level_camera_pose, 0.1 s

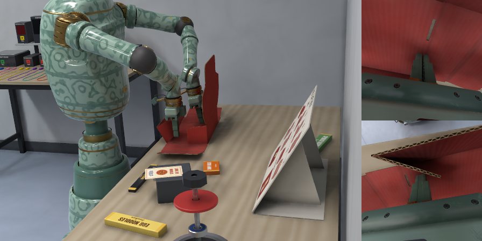R -62 656 1837, 2 100 0, 23 0 97, 0. L 46 669 2025, 18 98 -4, 20 0 98, 2. Base. Camera 686, -2 31 95, 100 7 0
R484664709502600500523500597000 L511667756518598496520500598002 B500500500

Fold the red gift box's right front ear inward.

R484660698512599498522499597000 L511669756517598497521500598000
